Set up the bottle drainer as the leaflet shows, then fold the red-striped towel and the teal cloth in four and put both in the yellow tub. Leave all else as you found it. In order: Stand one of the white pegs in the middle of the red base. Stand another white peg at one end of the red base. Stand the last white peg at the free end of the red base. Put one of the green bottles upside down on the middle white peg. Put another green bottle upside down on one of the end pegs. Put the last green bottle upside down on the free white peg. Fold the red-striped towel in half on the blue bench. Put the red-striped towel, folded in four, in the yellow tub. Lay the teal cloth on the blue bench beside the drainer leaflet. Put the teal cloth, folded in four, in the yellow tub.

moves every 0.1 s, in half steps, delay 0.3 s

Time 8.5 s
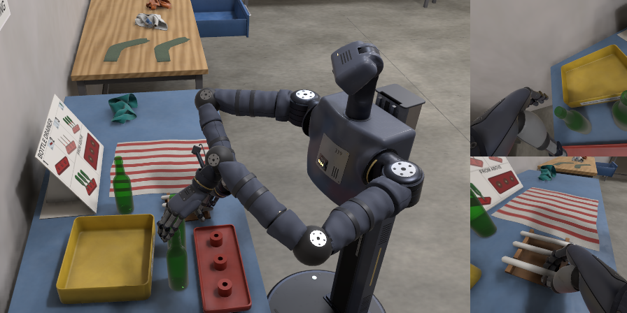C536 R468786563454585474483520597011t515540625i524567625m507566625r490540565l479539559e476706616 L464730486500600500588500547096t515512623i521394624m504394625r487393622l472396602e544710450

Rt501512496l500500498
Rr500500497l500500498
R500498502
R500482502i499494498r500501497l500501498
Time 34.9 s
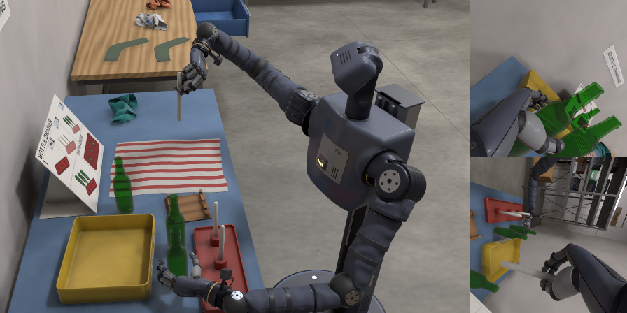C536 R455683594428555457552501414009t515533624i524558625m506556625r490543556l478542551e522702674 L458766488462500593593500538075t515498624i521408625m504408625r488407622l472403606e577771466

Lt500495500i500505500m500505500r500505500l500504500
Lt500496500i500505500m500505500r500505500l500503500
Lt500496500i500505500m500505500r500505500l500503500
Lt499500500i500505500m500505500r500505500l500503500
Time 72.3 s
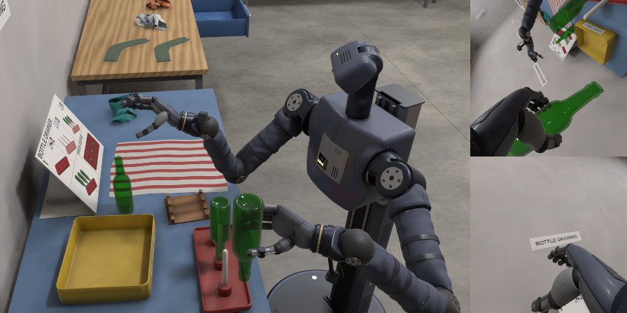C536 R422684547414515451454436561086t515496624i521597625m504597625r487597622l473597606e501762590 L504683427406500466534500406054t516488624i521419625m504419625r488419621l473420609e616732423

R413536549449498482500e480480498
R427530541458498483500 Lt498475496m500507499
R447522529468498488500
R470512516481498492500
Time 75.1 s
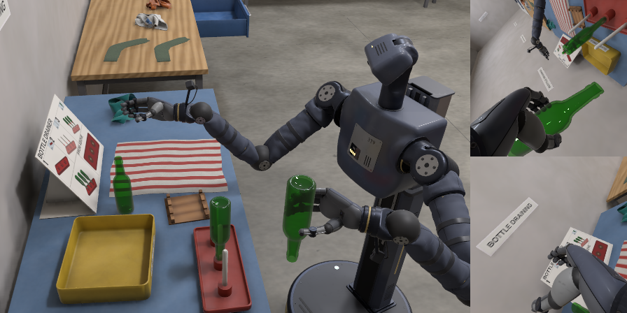C536 R416698580419500441441500581086t515496624i521597625m504597625r487597622l473597606e524757603 L532683442406500466534500406054t515488624i521419625m504419625r488419622l473420609e644732438

R495566507500490500500
R495588511500488500500
R496602513500486500500e539538552
R495608511498484500500e536532560
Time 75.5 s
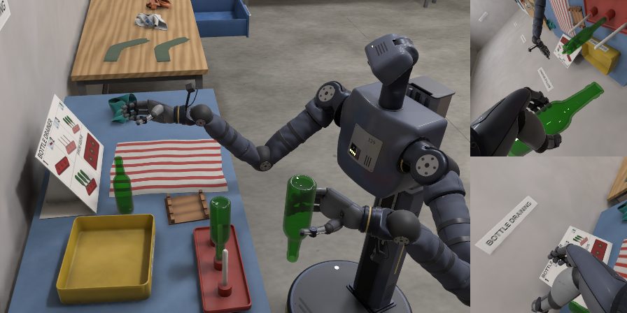C536 R417702580420500440440500580086t515496624i521597625m504597625r487597622l473597606e525759605 L532683442406500466534500406054t515488624i521419625m504419625r488419622l473420609e644732438

R493610511498482500500e533524558
R493610511500482500500e529516555
R493612511500484500500e523510554
R495610511500484500500
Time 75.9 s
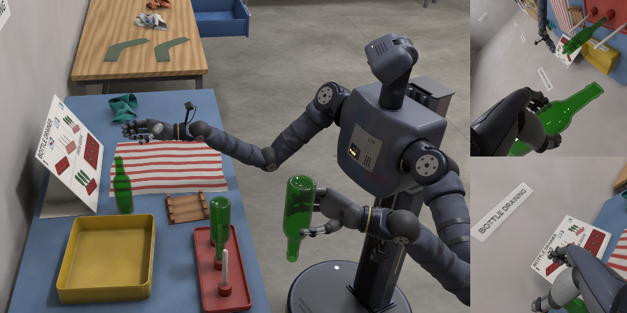C536 R415724582427500432432500573086t515496624i521597625m504597625r487597622l473597606e533767615 L532683442406500466534500406054t515488624i521419625m504419625r488419622l473420609e644732438

R495604511500484500500
R495594511500486500500 Lt501475496
R497572508500490498500
R497548506500494498500
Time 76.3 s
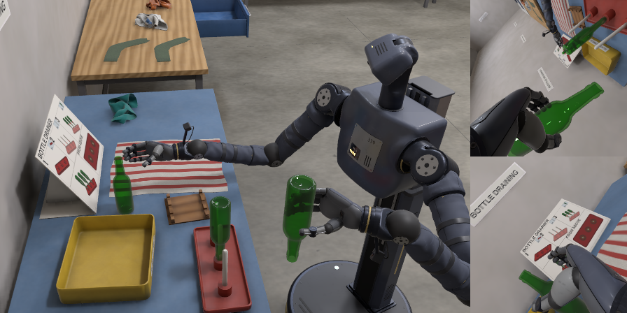C536 R414748584437500423423500563086t515496624i521597625m504597625r487597622l473597606e538769627 L532683442406500466534500406054t515488624i521419625m504419625r488419622l473420609e644732438

R498524502502496500500
hold
R500498500500500500500
hold
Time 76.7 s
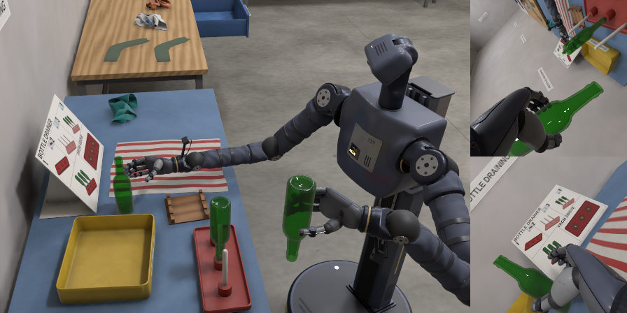C536 R414765585443500418418500557086t515496624i521597625m504597625r487597622l473597606e537767633 L532683442406500466534500406054t516488624i521419625m504419625r488419622l473420609e644732438

R500500498
R492500487
R481500474
R475500465
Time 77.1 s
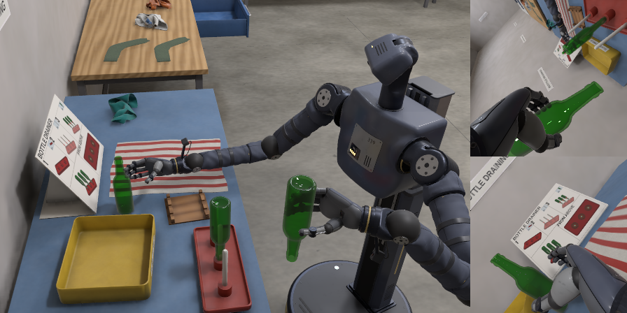C536 R413766585443500418418500557086t515496624i521597625m504597625r487597622l473597606e537766634 L532683442406500466534500406054t516488624i521419625m504419625r488419622l473420609e644732438

R473498463
R475500465
R478500468
R480498470
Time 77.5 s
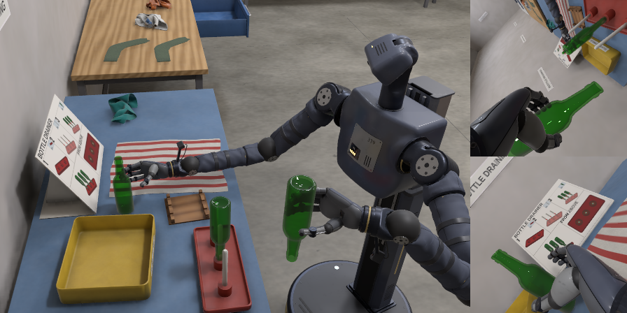C536 R409766579444500417417500556086t515496624i521597625m504597625r487597622l473597606e533765629 L532683442406500465535500406054t516488624i521419625m504419625r488419622l473420609e644732438

R483498474
R490500485
hold
hold
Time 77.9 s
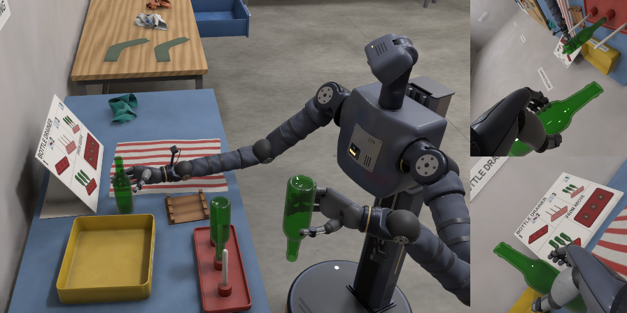C536 R404765572444500417417500556086t515496624i521597625m504597625r487597622l473597606e528762621 L532683442406500465535500406054t516488624i521419625m504419625r488419622l473420609e644732438

Rt500504500i500496500m500496500r500497500l500496502
Rt500505500i500495500m500495500r500496500l500495502
Rt500505500i500495500m500495500r500496500l500495502
Rt499505500i500495500m500495500r500496500l500495501
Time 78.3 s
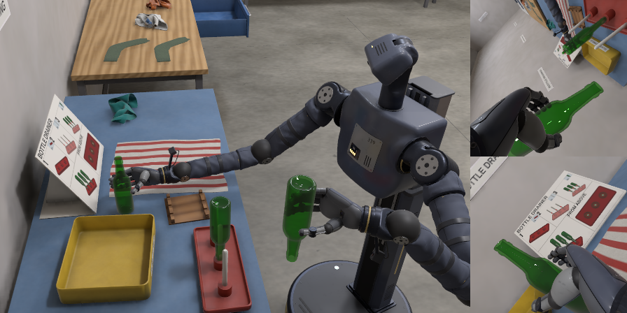C536 R404766571443500417417500557086t515496624i521597625m504597625r487597622l473596606e527761618 L532683442406500466534500406054t516488624i521419625m504419625r488419622l473420609e644732438

Rt499505500i500495500m500495500r500496500l499495501
Rt500505500i500495500m500495500r500496500l499497500
Rt500504500i500495500m500495500r500496500l499500499
Rt500504500i500495500m500495500r500495500l499503498
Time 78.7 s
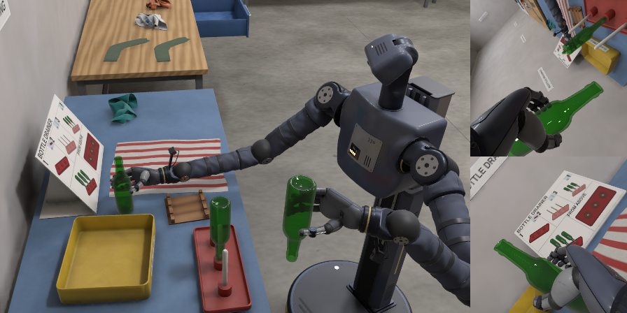C536 R404766571443500418418500557073t515503624i521590625m504591625r487592622l473587610e527761618 L532683442406500466534500406054t516488624i521419625m504419625r488419622l473420609e644732438

Rt500504500i500495500m500495500r500495500l499503498
Rt500504500i500495500m500495500r500495500l499503498
Rt500504500i500495500m500495500r500495500l499508498
R500500500t500501500i500499500m501500500r500493500 Lt499475496
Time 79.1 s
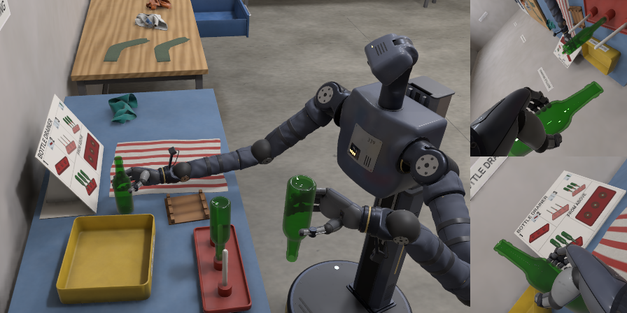C536 R404766571443500418418500557061t515508624i521584625m504584625r488586622l473582611e527761618 L532683442406500466534500406054t516488624i521419625m504419625r488419622l473420609e644732438

Rt500510500i500496500m500499500
Rt501519498i500492499m500497499r500498500l500502499
Rt501525497i500489499m500494499r500497499
Ri500489499l500499500
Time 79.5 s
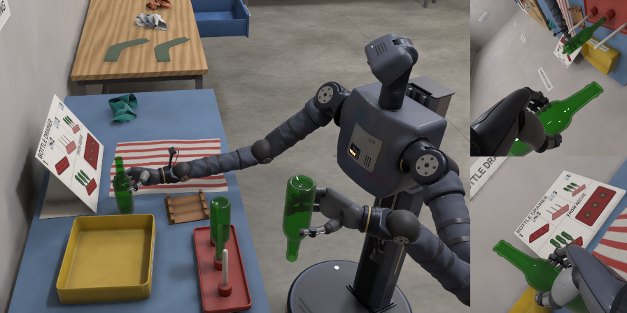C536 R403766571443500418418500557058t515509624i521581625m504582625r488580622l473589609e527761618 L532683442406500466534500406054t516488624i521419625m504419625r488419622l473420609e644732438

Rt501524496i500486498m500492499l500498501
Rl500497501
Rt501524496l500498500
R500496500l500501500 L500500502500502500500
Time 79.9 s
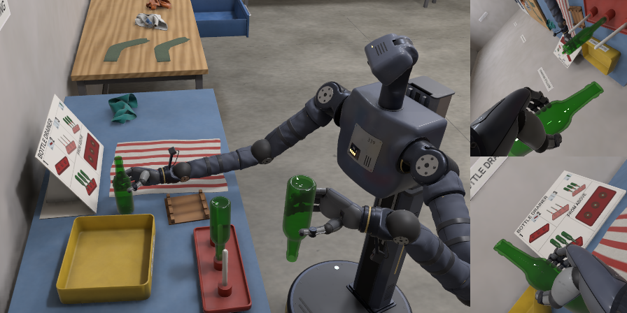C536 R404766571443500418418500557055t515512625i521581625m504581625r487581621l473589609e527761618 L532683442406500466534500406054t516488624i521419625m504419625r488419622l473420609e644732438

R500478500l500501500 L494510513500510500500
R500456502 L485522524500520500500
R500434502 L475538539500534500500
R502418500502500502500l500501500 L466550551500546500500
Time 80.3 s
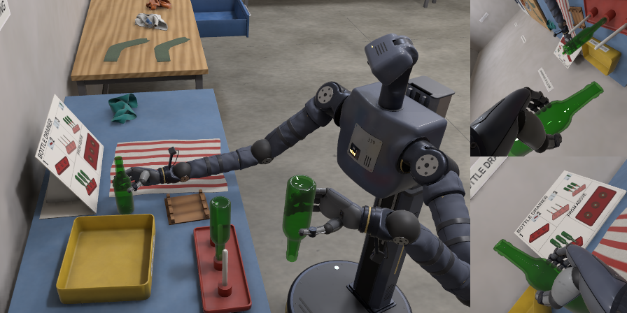C536 R404765571443500418418500557054t515511624i521580625m504581625r487581621l473589609e527761618 L532684443406500467533500406054t516488624i521419625m504419625r488419622l473420609e644732438

R512414499512500513500 L461556557500552500500
R522422499523500523500 L457556562498554502500
R532440498532500532500 L457556564498552502500
R538452497537498540500 L461550559500548500500
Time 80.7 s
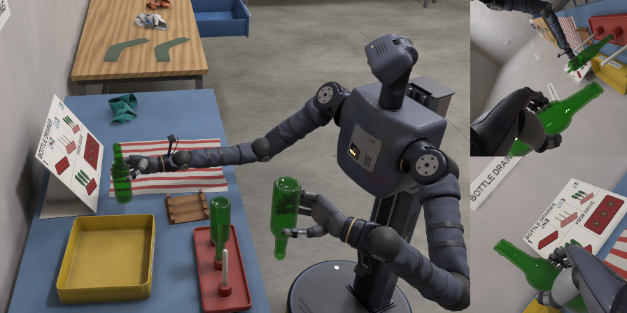C536 R404750571443501418418498557054t515511624i521580625m504581625r487581621l473588610e526760621 L525693453400500495505500400054t516488624i521419625m504419625r488419622l473420610e634740442

R542458497539498541500 L469540544500538500500
R542456497539500541500 L480528531498526500500
R544456497539500541500 L492514515498514498500
R544456495540498543500
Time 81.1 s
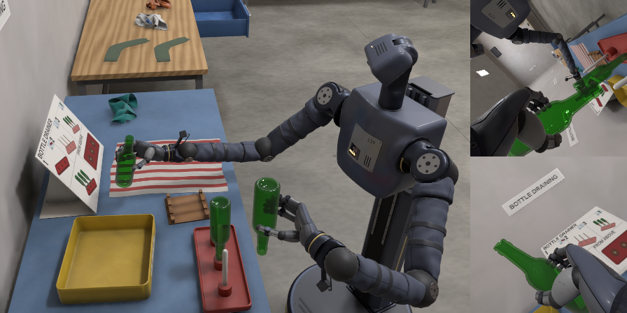C536 R411738570443507418423463551054t515511624i521580625m504581625r487581621l473588610e529762624 L516705468406499533467500406054t516488624i521419625m504419625r488419622l473420610e616746448

R542458495539498541500
R542458497539500541500
R542458495541500541500
R542458495541498541500e500488534
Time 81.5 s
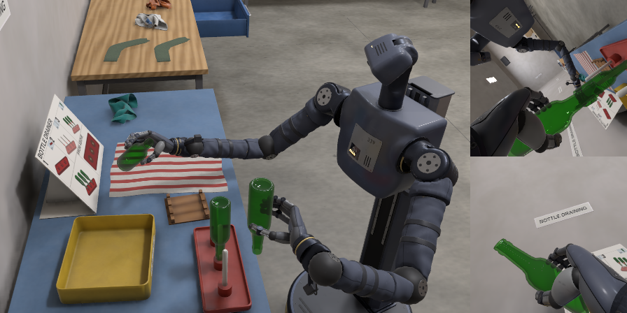C536 R420729570440512421441427534054t515511624i521580625m504581625r487580621l473588610e532764630 L515708471409500542458499409054t516488624i521419625m504419625r488419622l473420610e610745450

R542456497539498541500e500484534
R542458497539500541500t499525496i499487499
R542458497539500541500
R542460497539498541500
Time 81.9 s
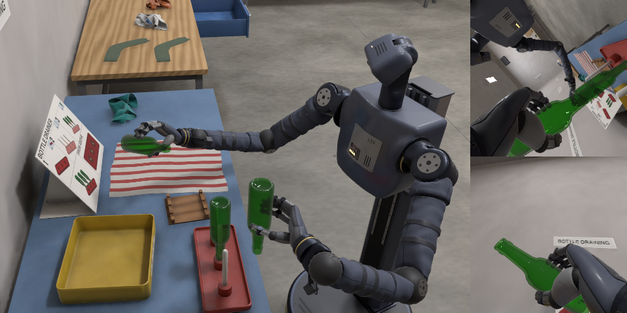C536 R429720569435517426468406507054t516511624i521580625m504580625r487580621l473588610e533762638 L514708471409500541459499409054t516488624i521419625m504419625r488419622l473420610e610745450

R542458495541498541500
R542458495541500541500
R542458497539500541500
R542460497539500541500
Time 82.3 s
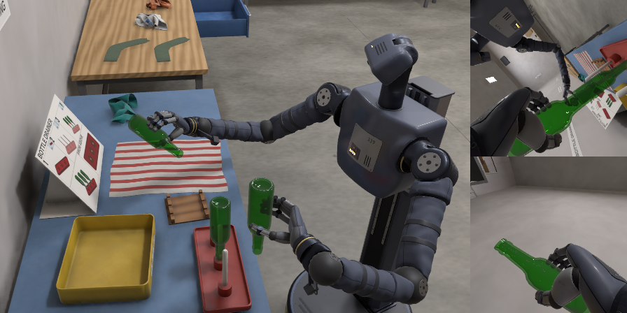C536 R438711568430517431499403477054t516511625i520580626m504581625r487580621l473588610e532757647 L514708471409500541459499409054t516488624i521419625m504419625r488419622l473420610e610745450

R542458497541500541500
R542458497541498539500
R542458497539498540500
R542460497539500541500
